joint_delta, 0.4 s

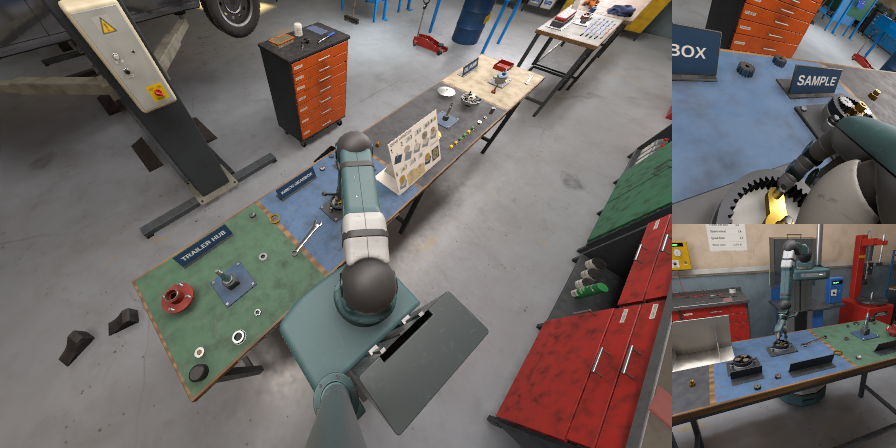R joints 34 75 89 -23 20, 563 -313 913, 16 14 -98, 64 -77 -1, 33, tips 15 13 124, 15 77 125, 6 45 62. Torso joints 914. Base. Camera -6 131 1850, 41 -31 -86, -61 -79 0

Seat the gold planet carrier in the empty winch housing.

R501501499500499499t500499500i500501500m500500500 B500500500
